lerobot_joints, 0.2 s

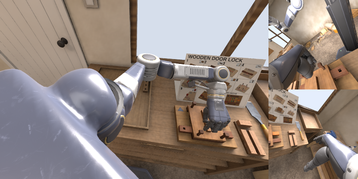R joints 50 85 -56 99 63 -97 37, 530 -240 330, 0 0 -100, 100 0 0, 96, tips 15 -12 123, 21 106 124, 4 106 125, -13 107 122, -28 104 102. L joints 22 77 -90 56 132 -93 -101, 455 41 139, -20 -21 -96, 66 70 -29, 0, tips 21 -44 81, 17 -48 125, 6 -43 75, -10 -40 66, -23 -39 59. Torso joints 606. Base. Head 54 49. Camera 80 62 643, 38 53 -76, 81 -59 0
{"right_j1.pos": 49.8, "right_j2.pos": 84.8, "right_j3.pos": -55.6, "right_j4.pos": 98.6, "right_j5.pos": 63.2, "right_j6.pos": -96.7, "right_j7.pos": 37.2, "right_grip.pos": 100, "right_thumb_x.pos": 15.0, "right_thumb_y.pos": -12.1, "right_thumb_z.pos": 123.1, "right_index_x.pos": 21.1, "right_index_y.pos": 105.7, "right_index_z.pos": 124.2, "right_middle_x.pos": 4.0, "right_middle_y.pos": 106.3, "right_middle_z.pos": 125.3, "right_ring_x.pos": -12.5, "right_ring_y.pos": 106.7, "right_ring_z.pos": 121.6, "right_little_x.pos": -28.1, "right_little_y.pos": 104.4, "right_little_z.pos": 102.2, "left_j1.pos": 22.3, "left_j2.pos": 77.2, "left_j3.pos": -90.0, "left_j4.pos": 56.3, "left_j5.pos": 132.3, "left_j6.pos": -92.6, "left_j7.pos": -101.0, "left_grip.pos": 0, "left_thumb_x.pos": 21.4, "left_thumb_y.pos": -44.2, "left_thumb_z.pos": 80.7, "left_index_x.pos": 17.2, "left_index_y.pos": -47.8, "left_index_z.pos": 124.5, "left_middle_x.pos": 6.4, "left_middle_y.pos": -43.3, "left_middle_z.pos": 74.7, "left_ring_x.pos": -10.0, "left_ring_y.pos": -40.2, "left_ring_z.pos": 66.1, "left_little_x.pos": -22.6, "left_little_y.pos": -38.9, "left_little_z.pos": 59.5, "t1.pos": 605.6, "forward.pos": 0.0, "left.pos": 0.0, "turn_left.pos": 0.0, "pan.pos": 53.9, "tilt.pos": 49.4}

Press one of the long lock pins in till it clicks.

{"right_j1.pos": 49.9, "right_j2.pos": 84.8, "right_j3.pos": -55.6, "right_j4.pos": 98.6, "right_j5.pos": 63.2, "right_j6.pos": -96.7, "right_j7.pos": 37.2, "right_grip.pos": 100, "right_thumb_x.pos": 14.9, "right_thumb_y.pos": -12.0, "right_thumb_z.pos": 123.1, "right_index_x.pos": 21.1, "right_index_y.pos": 105.6, "right_index_z.pos": 124.2, "right_middle_x.pos": 3.9, "right_middle_y.pos": 106.3, "right_middle_z.pos": 125.3, "right_ring_x.pos": -12.6, "right_ring_y.pos": 106.7, "right_ring_z.pos": 121.6, "right_little_x.pos": -28.1, "right_little_y.pos": 104.3, "right_little_z.pos": 102.2, "left_j1.pos": 21.2, "left_j2.pos": 76.1, "left_j3.pos": -89.6, "left_j4.pos": 53.5, "left_j5.pos": 132.9, "left_j6.pos": -94.3, "left_j7.pos": -102.6, "left_grip.pos": 0, "left_thumb_x.pos": 21.3, "left_thumb_y.pos": -44.2, "left_thumb_z.pos": 80.7, "left_index_x.pos": 16.8, "left_index_y.pos": -47.6, "left_index_z.pos": 124.4, "left_middle_x.pos": 6.3, "left_middle_y.pos": -43.2, "left_middle_z.pos": 74.7, "left_ring_x.pos": -10.0, "left_ring_y.pos": -40.2, "left_ring_z.pos": 66.0, "left_little_x.pos": -22.2, "left_little_y.pos": -38.4, "left_little_z.pos": 59.8, "t1.pos": 605.6, "forward.pos": -0.1, "left.pos": 0.1, "turn_left.pos": 0.0, "pan.pos": 53.7, "tilt.pos": 49.5}
